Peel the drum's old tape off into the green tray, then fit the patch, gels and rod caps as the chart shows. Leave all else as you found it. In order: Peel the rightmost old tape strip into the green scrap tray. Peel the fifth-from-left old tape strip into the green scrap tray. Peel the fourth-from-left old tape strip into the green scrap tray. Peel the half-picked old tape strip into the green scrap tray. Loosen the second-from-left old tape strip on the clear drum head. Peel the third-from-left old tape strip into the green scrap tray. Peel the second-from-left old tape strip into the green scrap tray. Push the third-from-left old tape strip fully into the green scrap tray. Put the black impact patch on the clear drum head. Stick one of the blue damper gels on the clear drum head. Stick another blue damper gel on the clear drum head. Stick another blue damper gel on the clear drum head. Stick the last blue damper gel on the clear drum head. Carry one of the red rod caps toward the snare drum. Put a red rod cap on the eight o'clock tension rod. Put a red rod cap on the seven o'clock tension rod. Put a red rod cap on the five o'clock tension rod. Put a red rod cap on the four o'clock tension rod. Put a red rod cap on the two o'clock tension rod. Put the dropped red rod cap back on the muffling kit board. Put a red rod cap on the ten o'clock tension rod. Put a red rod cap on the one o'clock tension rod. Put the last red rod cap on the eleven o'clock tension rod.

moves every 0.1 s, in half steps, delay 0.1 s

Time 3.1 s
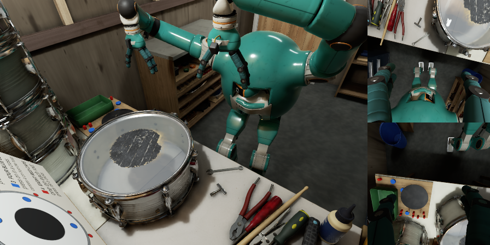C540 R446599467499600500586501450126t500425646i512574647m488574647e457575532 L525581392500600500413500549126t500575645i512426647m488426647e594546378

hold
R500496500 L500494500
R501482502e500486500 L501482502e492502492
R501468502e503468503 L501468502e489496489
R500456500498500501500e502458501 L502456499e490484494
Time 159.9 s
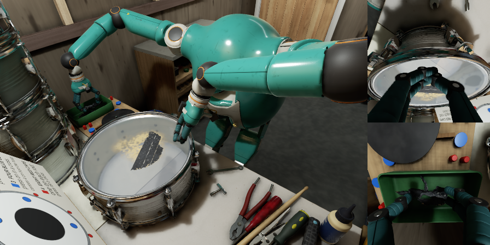C540 R373644464501600501436501423068t500456646i512541647m488540647e422557512 L491622372458591495501495400000t500495639i512509638m488502643e561543322

R493482498i500500501
Rt500501500i500499500
R498498499t500501500i500498500
hold
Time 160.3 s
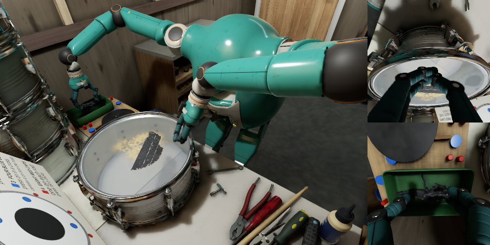C540 R372640464500600500436500423071t500455645i512544647m488543647e423556513 L491622372458591495501495400000t500495639i512509638m488502643e561543322

hold
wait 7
R496496495t500492500i500508500m500509500
R496490493t500483500i500517500m500517500
R496486493t500478500i500521500m500522500
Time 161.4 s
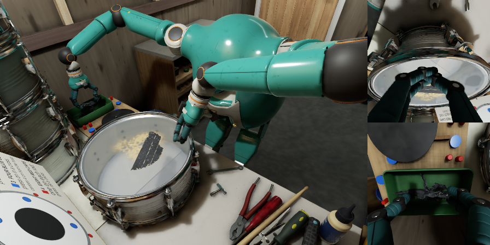C540 R372639464500600500436500423078t500452646i512547647m488547647e423556513 L491622372458591495501495400000t500495639i512509638m488502643e561543322

R496486495i500517500m500518500
R495486495t500488499m500512499
R494486493t500495499m500504499
R496486493500500500500t500499500
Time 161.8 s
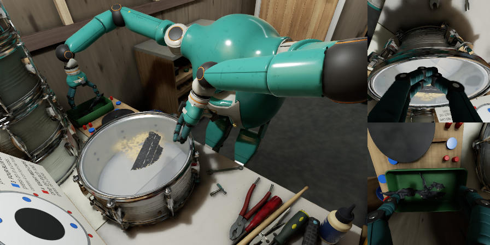C540 R371636463500600500436500423119t500432645i512567647m488568647e423555513 L491622372458591495501495400000t500495639i512509638m488502643e561543322

R496488495m500499500
R495486495
R494486493
R496486493
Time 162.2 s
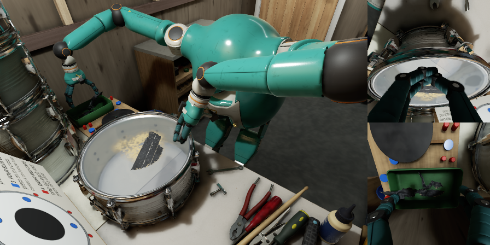C540 R370633462500600500436500423119t500432645i512567647m488567647e423555512 L491622372458591495501495400000t500495639i512509638m488502643e561543322

R496488493
R497494497
hold
hold
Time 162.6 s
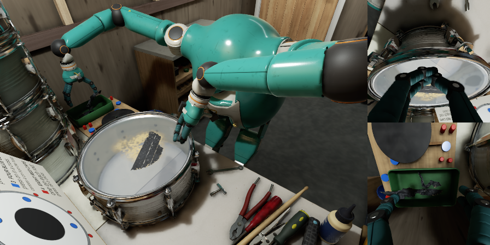C540 R370630462500600500436500423119t500432645i512567647m488567647e423555512 L491622372458591495501495400000t500495639i512509638m488502643e561543322

hold
hold
hold
hold
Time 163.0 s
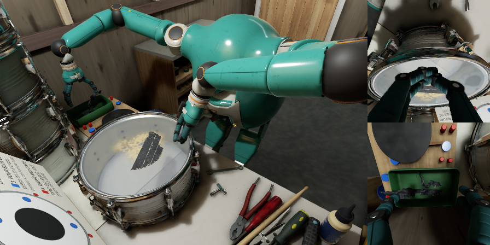C540 R370630462500600500436500423119t500432645i512567647m488567647e423555512 L491622372458591495501495400000t500495639i512509638m488502643e561543322

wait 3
R498502494t500508500i500492500m500492500
R500502492t500512500i500489500m500488500
R502504491i500489500m500488500
R502504491t500507500i500489500m500489500
R500504494t500505500i500489500m500488500
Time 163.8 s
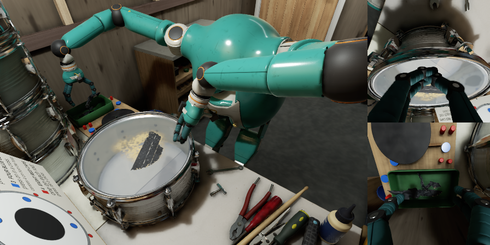C540 R370631461500600500436500423096t500443646i512556647m488555647e423555512 L491622372458591495501495400000t500495639i512509638m488502643e561543322

R500504494t500505500i500489500m500488500
R502504491t500506500i500489500m500488500
R502504491t500507500i500489500m500488500
R502504491t500508500i500489500m500495500
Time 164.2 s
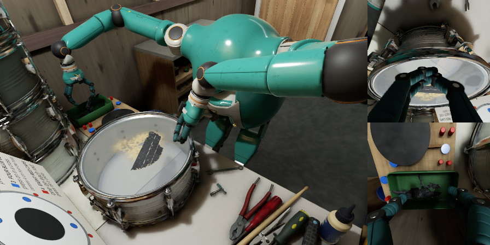C540 R371631460500600500436500423076t500449646i512543647m488541647e422555512 L491622372458591495501495400000t500495639i512509638m488502643e561543322

Rt500509500i500495500m500495500
R500504494t500509500i500496500m500497500
R502504491t500509500
R502504491t500506499i500492499m500493499
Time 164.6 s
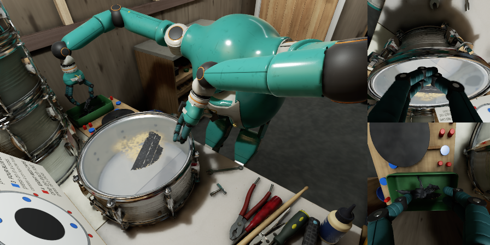C540 R372632459500600500436500423059t500460646i512536647m488535647e422556511 L491622372458591495501495400000t500495639i512509638m488502643e561543322

R500504494t500502500i500499500m500499500
R500504494t500507499i500494499m500494499
R502504491t500501500i500503500m500502500
R502504491
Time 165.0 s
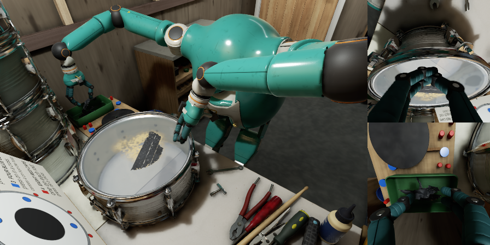C540 R372632457500600500436500423047t500467645i512531646m488531646e422556511 L491622372458591495501495400000t500495639i512509638m488502643e561543322

R500504494
R500504494
R502504491
R502504491
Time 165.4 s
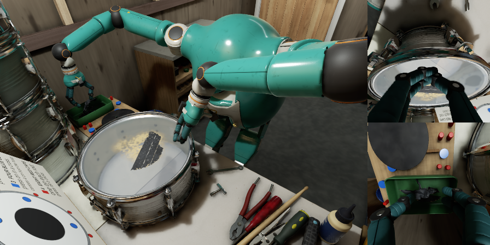C540 R373633456500600500436500423052t500465645i512534647m488533646e422556511 L491622372458591495501495400000t500495639i512509638m488502643e561543322

R502504491
R500510494
R499516496
R498520499
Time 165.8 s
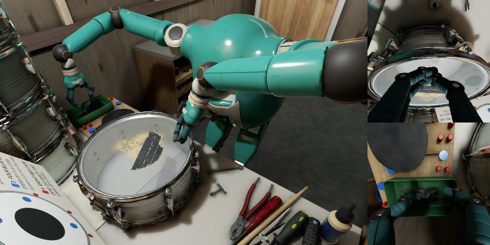C540 R373635455500600500436500423052t500465645i512534647m488533646e421557510 L491622372458591495501495400000t500495639i512509638m488502643e561543322

R498522499
R499520498
R499518498
R499516496
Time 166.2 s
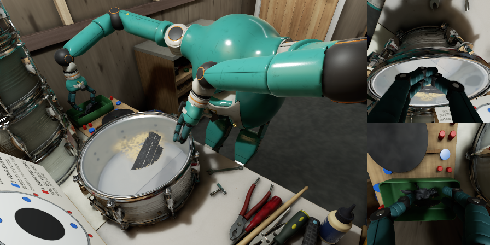C540 R373639455500600500436500423052t500465645i512534647m488533646e421558509 L491622372458591495501495400000t500495639i512509638m488502643e561543322

R497512497
hold
R499504498
R499502498
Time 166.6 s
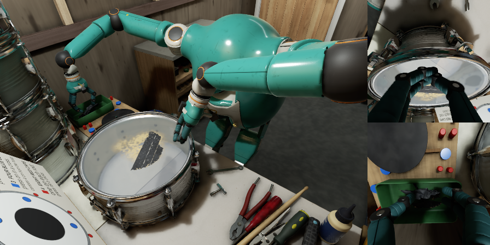C540 R373640455500600500436500423052t500465645i512534647m488533646e420559509 L491622372458591495501495400000t500495639i512509638m488502643e561543322

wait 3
R498506499t500504500i500496500m500496500
R496512499t500505500i500495500
Rt500503500i500498500m500498500
R498506499t500512497i500490498m500491498
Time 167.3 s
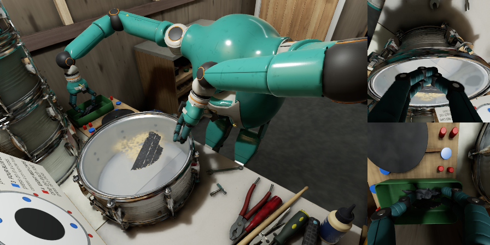C540 R373641455500600500436500423047t500468645i512532647m488531646e420559509 L491622372458591495501495400000t500495639i512509638m488502643e561543322

R496512499t500505499i500496499m500497499
R494522502t500512497i500490498m500491498
R495528504502500499500t500495501i500503501m500503501
R493528504503500497500t500494502
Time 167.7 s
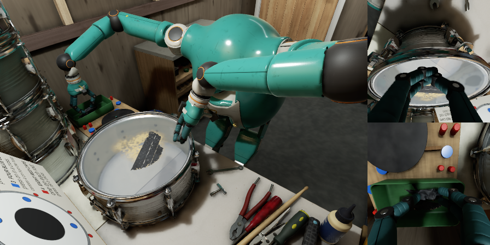C540 R372645456500600500436500423029t500478643i512524645m488524645e419561508 L491622372458591495501495400000t500495639i512509638m488502643e561543322

R493528504507500494500e488514480
R495530504509500493500e488514478
R495526504509500493500t500498500m500502501
R496524507509500493500t500499500
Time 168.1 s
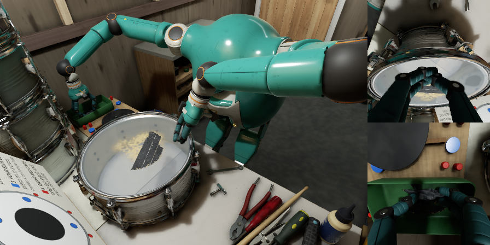C540 R372650457503600504436505423040t500471645i512528646m488528646e418563505 L491622372458591495501495400000t500495639i512509638m488502643e561543322

R498520507509500493500
R497516505509500493500
R498512501
hold
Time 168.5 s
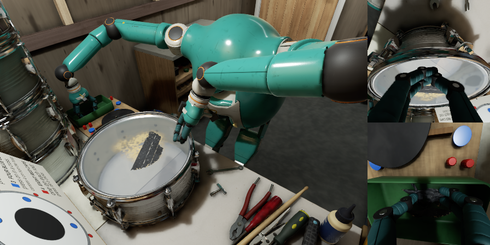C540 R371654459509599510437513424042t500470645i512528646m488529647e415567501 L491622372458591495501495400000t500495639i512509638m488502643e561543322

Rm500499500
hold
Ri500501500
hold
hold
hold
Ri500502501
hold
hold
Rt500499500m500499499
hold
hold
Rm500499500
hold
hold
Ri500502500
Rt500499501
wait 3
R498498501488500509500
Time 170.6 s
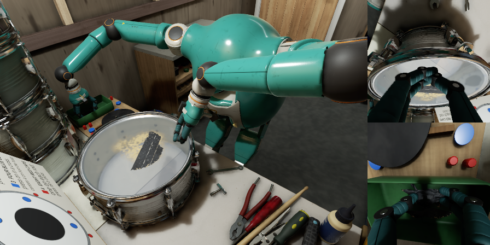C540 R371654459509599510437513424042t500470646i512529647m488529646e416567502 L491622372458591495501495400000t500495639i512509638m488502643e561543322

R498494501476502519500m500499501
R501492502475504523500
R501492502477508521500t500504499i500497500m500496500
R499494504483510515500t500505500i500495500
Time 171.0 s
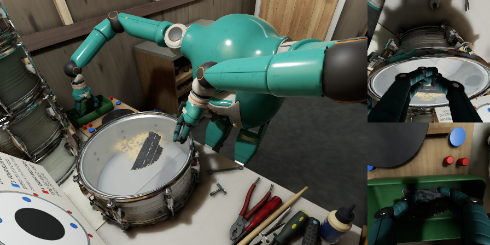C540 R371653460493600493434490426041t500470646i512530647m488528647e421559511 L491622372458591495501495400000t500495639i512509638m488502643e561543322

R499496504490512509500i500495500
R501500504495514504500t500507498i500495499m500495499
R501502504498514501500t500517494i500487496m500486496
R498504501505508495500t500522492i500483495m500482495
